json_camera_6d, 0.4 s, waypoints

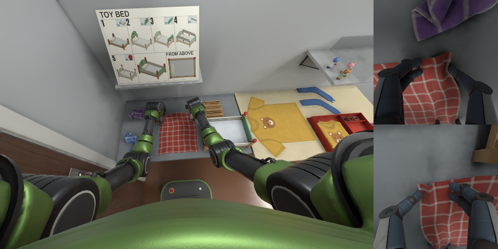R 36 -68 1030, 0 49 87, 13 86 -49, 51, tips 0 -34 145, 12 34 147, -12 33 146. L -183 -50 1020, -1 49 87, 18 -86 48, 52, tips 0 35 145, 12 -35 147, -12 -33 147. Base. Camera 894, 0 -47 -88
{"right": {"position": [0.036, -0.068, 1.030], "rotation": [0.991, -0.114, 0.065, 0.131, 0.862, -0.490], "gripper": 0.051, "thumb": [0.000, -0.034, 0.145], "index": [0.012, 0.034, 0.147], "middle": [-0.012, 0.033, 0.146]}, "left": {"position": [-0.183, -0.050, 1.020], "rotation": [-0.983, -0.162, 0.084, 0.183, -0.858, 0.481], "gripper": 0.052, "thumb": [0.000, 0.035, 0.145], "index": [0.012, -0.035, 0.147], "middle": [-0.012, -0.033, 0.147]}, "base": [0.000, 0.000, 0.000]}

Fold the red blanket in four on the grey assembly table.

{"right": {"position": [0.037, -0.064, 1.029], "rotation": [0.991, -0.114, 0.065, 0.131, 0.860, -0.494], "gripper": 0.012, "thumb": [0.000, -0.020, 0.142], "index": [0.012, 0.022, 0.145], "middle": [-0.012, 0.022, 0.144]}, "left": {"position": [-0.184, -0.046, 1.019], "rotation": [-0.983, -0.162, 0.085, 0.183, -0.856, 0.483], "gripper": 0.007, "thumb": [0.000, 0.011, 0.140], "index": [0.012, -0.015, 0.143], "middle": [-0.012, -0.014, 0.142]}, "base": [0.000, 0.000, 0.000]}
